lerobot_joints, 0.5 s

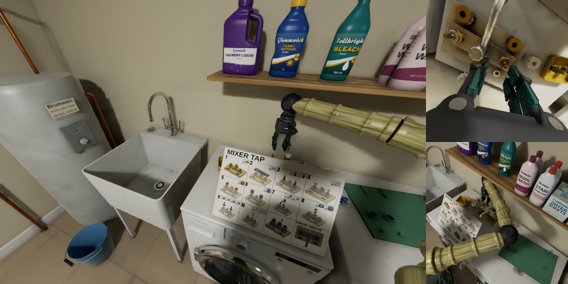R joints 111 62 73 97 -81 -91 50, 747 -431 1017, -1 -1 -100, 28 96 -1, 40. Torso joints 609. Base. Camera 139 -10 1477, 82 -9 -56, -11 -99 0
{"j1.pos": 110.5, "j2.pos": 62.2, "j3.pos": 73.0, "j4.pos": 97.4, "j5.pos": -80.5, "j6.pos": -90.8, "j7.pos": 49.7, "grip.pos": 36, "t1.pos": 609.2, "forward.pos": 0.0, "left.pos": 0.0, "turn_left.pos": 0.0}

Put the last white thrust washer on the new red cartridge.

{"j1.pos": 104.5, "j2.pos": 57.3, "j3.pos": 70.9, "j4.pos": 89.6, "j5.pos": -82.3, "j6.pos": -83.7, "j7.pos": 57.3, "grip.pos": 36, "t1.pos": 609.0, "forward.pos": 0.0, "left.pos": 0.0, "turn_left.pos": 0.0}
